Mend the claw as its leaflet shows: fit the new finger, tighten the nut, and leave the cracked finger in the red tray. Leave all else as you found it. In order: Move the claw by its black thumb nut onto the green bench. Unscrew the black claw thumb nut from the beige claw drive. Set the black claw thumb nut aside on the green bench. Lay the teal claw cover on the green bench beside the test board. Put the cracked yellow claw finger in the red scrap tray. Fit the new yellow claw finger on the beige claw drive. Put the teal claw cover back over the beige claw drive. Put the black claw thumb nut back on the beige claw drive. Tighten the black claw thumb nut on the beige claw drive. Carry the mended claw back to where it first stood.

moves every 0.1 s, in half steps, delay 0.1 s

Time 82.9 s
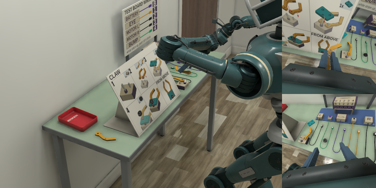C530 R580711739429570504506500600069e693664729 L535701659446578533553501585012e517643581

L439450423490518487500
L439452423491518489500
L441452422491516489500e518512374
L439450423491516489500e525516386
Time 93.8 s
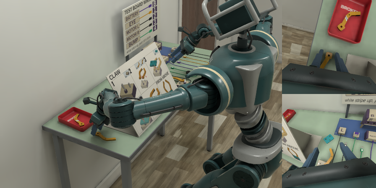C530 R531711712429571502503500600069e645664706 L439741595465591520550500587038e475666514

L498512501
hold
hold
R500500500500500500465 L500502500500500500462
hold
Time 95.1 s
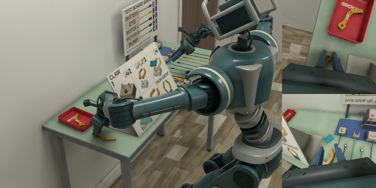C530 R531710711428569501502500600034e646664705 L439741595465591520550500587021e475666514

R501480477501488524500 L512428469501492484500
R500474473500486530500 L518416460502490479500
R500470470501484532500 L527414455503490473500
R500470470500484534500 L541412458502488469500
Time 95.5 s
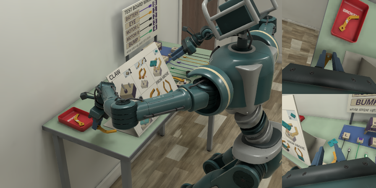C530 R531706706417555495493500600034e652666703 L442726588474595519545494589021e480663506

R500470470500484534500 L553412461502486469500
R501470472501484532500 L562416467502486469500
R501472472502484530500 L567420473501486467500
R501472472502484530500 L568426485501486467500
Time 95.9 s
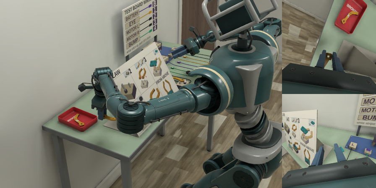C530 R531700701408537486483497599034e656668701 L451711581491598520535485593021e483661500

R501472472501486532500 L571428495502486466500
R501472472501484532500 L573434511501486464500e498478507
R503470470502484533500 L575440532501484464500
R505468469500484534500 L574452557501484464500
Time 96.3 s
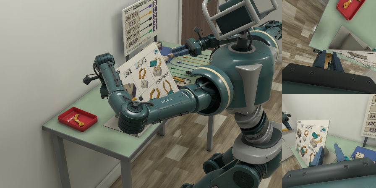C530 R532694695404516476474491596034e658672700 L466696579512597521521477595021e484659499

R504468468500484534500 L574464577501486464500
R504468468502482536500 L571474590502486466500
R505468469502482536500 L567480595504486468500
R508468470500484534500 L564480597505486469500e475482563
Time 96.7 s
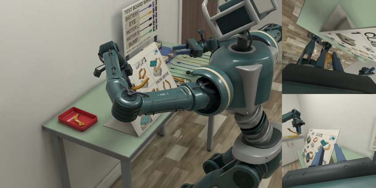C530 R533688688407492464466483592034e657676700 L482688594533591524504473596021e479654509

R508468470500484534500 L564482597503486470500e476482569
R508470470500484534500 L564482597503484470500e481482569
R508470470502484533500 L562482598503484470500
R509470468502484533500e474540502 L562480598503486470500
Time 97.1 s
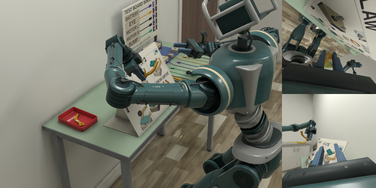C530 R534681682417470454461473588034e654681701 L496684614549582530488473595021e474650523

R510472470500482534500e470540502 L562480598503486470500
R510472470499482533500e467538502 L562480598503486470500
R510470470500484534500e465532503 L561480597505486469500
R510474470501484532500e466532500 L561480597505486469500e498526578
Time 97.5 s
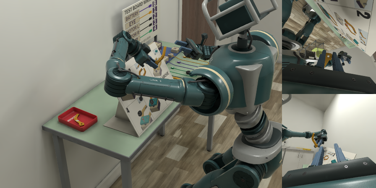C530 R537675676433452444458462583034e648688701 L509679634562569536473476593021e472649540

R510476473501486529500 L561482599503484470500e498542581
R507480480501488524500 L558482596503486470500e502544580
R505486486500492517500 L554482587503486473500e506544572
R502494493 L541484569503488478500e508538558
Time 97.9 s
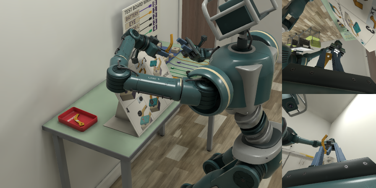C530 R539670670450440438459453578034e641694701 L522675654572554543460482590021e471656557

L528490549502492486500
R502500499500500500500 L515494527502496493500
hold
hold
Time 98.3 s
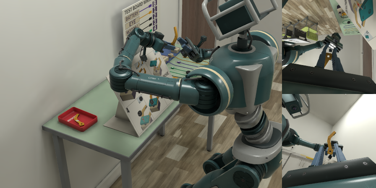C530 R539669669453438437460452578034e640695701 L529673665575545548453486587021e473661566

hold
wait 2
R497500500
hold
hold
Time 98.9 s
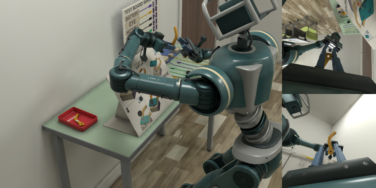C530 R539669669453438437460452578034e640695701 L529673665575545548453485587021e473661566

hold
B500499500
B498495500
B496489499
B494482498
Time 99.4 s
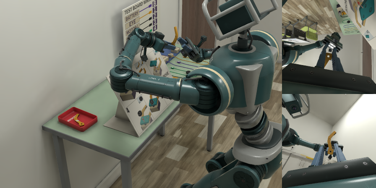C530 R540669670453438437460452578034e640696702 L530673665575545548453485587021e474661566

B492476497
B490472497
B489469497
B488466497
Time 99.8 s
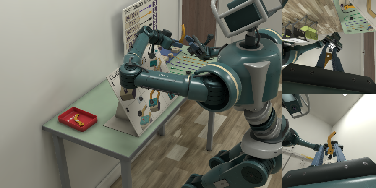C530 R552669677453438437460452578034e653696708 L542673673576545548454485587021e485661574

B488464497
B488463497
B488463497
B488465497
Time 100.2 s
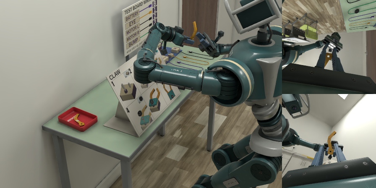C530 R566669686452438438461452578034e668696716 L556673682576545547454485588021e499661584

B488468497
B489471497
B491475497
B493480498
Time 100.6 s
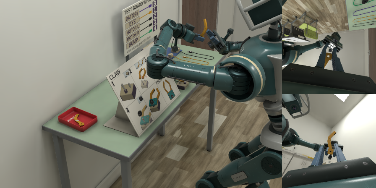C530 R578669692452438438462452579034e678696721 L568673688576545546455485588021e508661590

B495485499
B497491499
hold
hold
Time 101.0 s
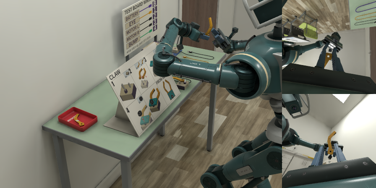C530 R583669696451438438462452579034e685695725 L573673692577545546455485588021e514661594

hold
hold
hold
R495494494
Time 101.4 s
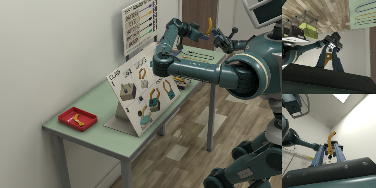C530 R583669696451438438462452579034e684696725 L573673691577545546455485588021e514661594

R490488487
R481478479501500502500
R476472473
R476472473
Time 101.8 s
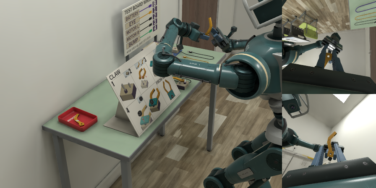C530 R580666692452438438462451579034e683696725 L573673692577545546455485588021e514661594

R483478478
R488484484
R491488489
R495494494
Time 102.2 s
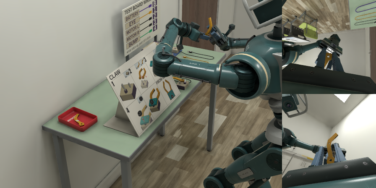C530 R576661688452438438462451578034e679697726 L573673692577545546455485588021e514661594

hold
R500500500
hold
R500500500500500500466
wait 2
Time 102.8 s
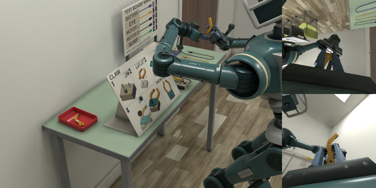C530 R576661687452438438462451579031e678698726 L573673692577545546455485588021e514661594

hold
hold
hold
hold
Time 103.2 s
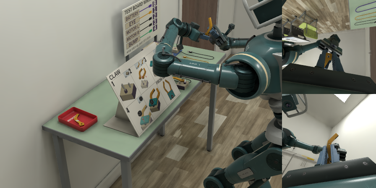C530 R576661687452438438462451579012e678698726 L573673692577545546455485588021e514661594

hold
L500500500500500500517
hold
hold
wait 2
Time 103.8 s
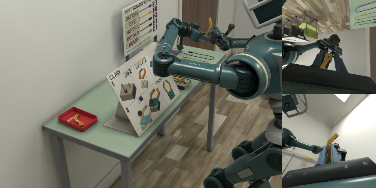C530 R576661688452438438462451579012e678698726 L573673692577545546455485588038e514661594

hold
R504504505 L495498497
R510512513 L483494491
R514524522500502497500 L466492479501500502500
R517534528500502490500 L446492463502502503500
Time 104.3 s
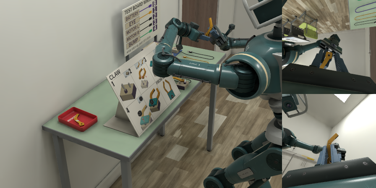C530 R577662689452438438462451579012e679697725 L571672691577545546455485588038e514661593

R515542529498502481500 L440506446505504509500e487500444
R511546527499502473500e538468500 L441528432509508518500
R506546523499502466500 L450548420514512527500
R503546523499504463500 L453562415515512532500
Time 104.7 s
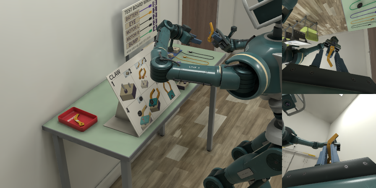C530 R580670695443444439458457580012e686694725 L559674680574548546459479589038e511662582

R503550523498504461500 L453566415515512532500
R504550525498504461500 L455566416516514533500
R506550523498504461500 L455566416516514533500e508512410
R506550523498504461500 L455564416516514533500
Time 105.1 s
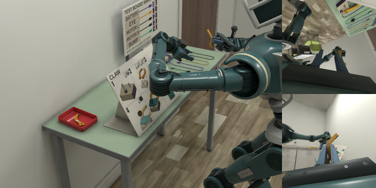C530 R581681700428461442450471581012e694687724 L549687663566559546474460588038e510667563

R506552523498504461500 L453562415516514533500
R507550525498504461500 L455564416515514532500
R507552525498504461500 L456564418515512532500
R508552524499504463500 L456564420514512535500
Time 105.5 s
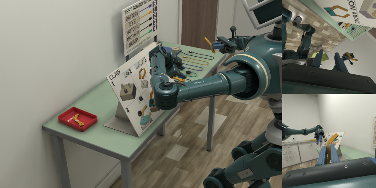C530 R582692705418485445446490583012e699680723 L538702643554569548496445583038e516670539

R508552524499504463500 L459560428514512535500
R508552524498506461500 L465558439511512534500
R502550522498506461500 L473554453510510535500
R495548517500508462500 L480550468510508538500
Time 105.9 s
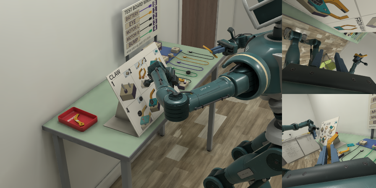C530 R584702710415504447447504585012e701678723 L531713630542575551515438577038e522671528

R483544511502510463500 L488544484508508537500
R472540504502514463500e477490513 L496538498507506538500
R459536496504516464500 L504534512505504539500
R449530489507520467500 L513530526504502538500
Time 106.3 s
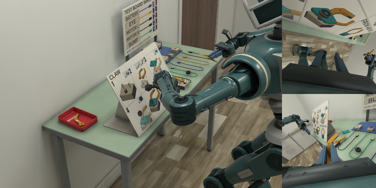C530 R580712712416528454457517589012e698676725 L528723626524580554536441572038e526670522

R442524484508520471500 L516524536504502535500
R441514483508520478500 L517516538502502532500
R442508482508518481500 L517512535501500527500e475514543
R447506481508516484500 L517510535501500524500e475512545
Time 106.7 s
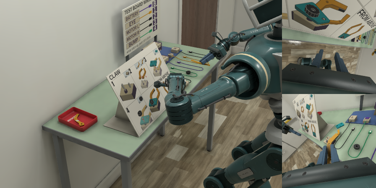C530 R567717709419549469475519595012e683671731 L531728633502582557553451570038e522674529

R452506481507514487500 L513510533502500522500
R455504482507514489500 L512510529500500520500
R454504483507516489500 L514508527500500520500
R442504482509518485500 L516508533501500524500
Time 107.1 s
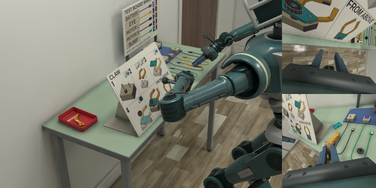C530 R558718705421557478485515598012e672665733 L534730639490581557559458569038e518676536

R423506474511524481500 L520514542502500532500
R411506468514526479500 L525516552501500537500
R410508466515528480500 L527516557502500539500
R425518469512524483500 L527514557502500539500
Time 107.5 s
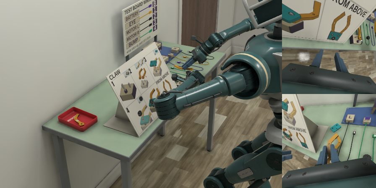C530 R543719700427568495501508600012e651667733 L538733648473577558566471569038e514684552

R450536478509516488500 L526512556502500539500
R474546490505508493500e451516480 L528510555502500539500e515540613
R490544497 L528512552501500537500
R497530500 L522508544502500532500
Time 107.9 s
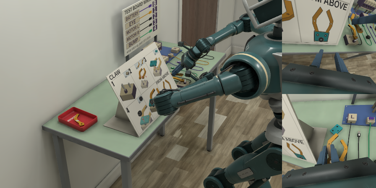C530 R531726695433574509514501599012e632670728 L544735660453565560572489569038e515694576

R502514499500500500500 L515506529502500522500
R502504499 L510502515501500512500
hold
L501500502
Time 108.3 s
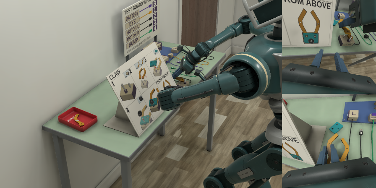C530 R531730695434574510515500599012e631672727 L548736666443556560572500569038e519699589

hold
hold
R498506501
R497512500500500497500
R496516498
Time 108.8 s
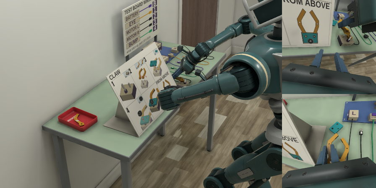C530 R531730695434574510515500599012e631672727 L548736667443555560573500569038e520699589

R497512500
R498508501
hold
hold
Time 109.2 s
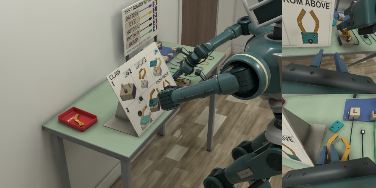C530 R530733695434575510515500599012e630673726 L548736667443555560573500569038e519699589

hold
R502502499
R502504499500500497500
R500504500
R500504500500500500500
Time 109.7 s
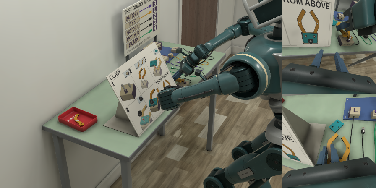C530 R531733695435576510515500599012e630674726 L548736667443555560573500569038e519699589

R500506500
hold
R500504500
hold
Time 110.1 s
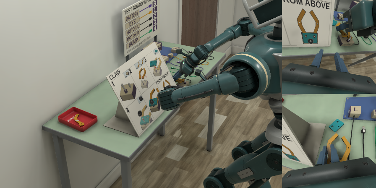C530 R531734695435575510515500599012e630674726 L548736667443555560573500569038e519699589

hold
hold
R500506500
R500510500
R500514500
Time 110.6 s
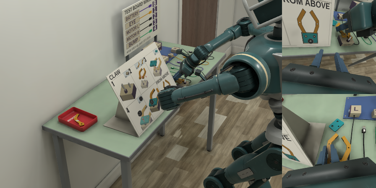C530 R531735695435575510515500599012e629674726 L548736667443555560573500569038e519699589

R500512500
R500508500
hold
hold
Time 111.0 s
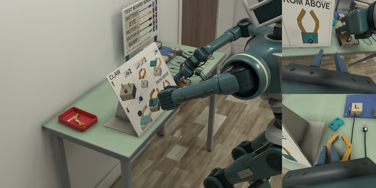C530 R531737695435575510515500599012e629676726 L548736667443555560573500569038e519699589

R500500500500500500523
hold
hold
hold
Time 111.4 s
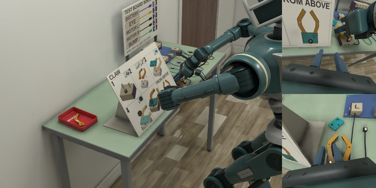C530 R530737695435575510515500599034e629676726 L548736667443555560573500569038e519699589

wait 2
R502498499
R507488499
R514474499
R523454497e520468512
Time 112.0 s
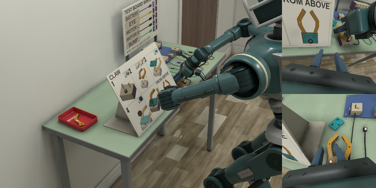C530 R531736695435575510515500599035e631675727 L548736667443556560573500569038e519699589

R528442496500496500500e523460513
R516448498500488500500e525464513
R498466501500480503500e516474508
R478482507500472503500e505480503
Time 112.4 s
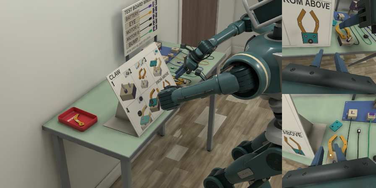C530 R536726694435575507511500599035e634669729 L548736667443555560573500569038e520698589

R461494515500464503500
R449498529498462504500
R443498544499464506500
R440496557499466506500
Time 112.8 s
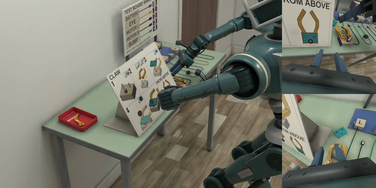C530 R529724697433574491487501599035e634666728 L548736667443555560573500569038e519699589

R441496561499468506500e469550483
R448508556501470504500e463568476
R458532543500476503500
R470546526500486503500
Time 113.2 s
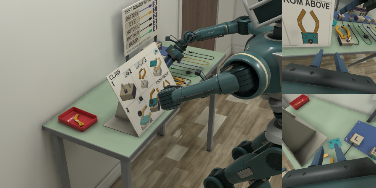C530 R516723710435572475465500594035e627675725 L548736667443555560573500569038e520698589

R483542511501494502500
R494530502
L500500500
R500504500
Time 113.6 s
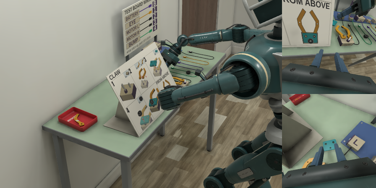C530 R512731713436571470458501591035e622682720 L548736667443556560573500569038e520698589

hold
hold
R494506499500500500534
R490512497
R487518493
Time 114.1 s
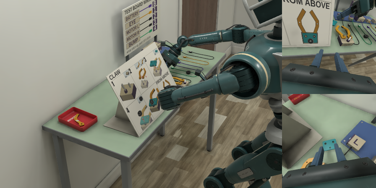C530 R512732713436571471459500591035e621683720 L548736667443555560573500569038e520698589

R487520493
R485522491
R484522492
R484520492500498500500
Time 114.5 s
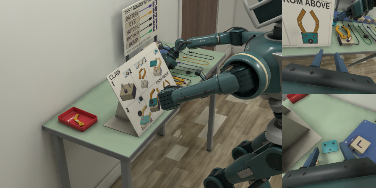C530 R508737711436571470458500591069e617686716 L548736667443556560573500569038e520698589

R485520494
R488520494
R489518493
R493510498
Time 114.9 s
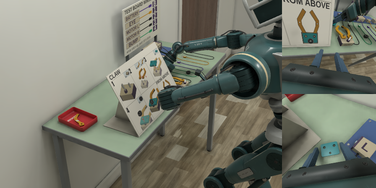C530 R506741710436571470458501591069e614688713 L548736667443556560573500569038e520698589

R497504500
hold
hold
R500500500500500500460
R500500500500500500460
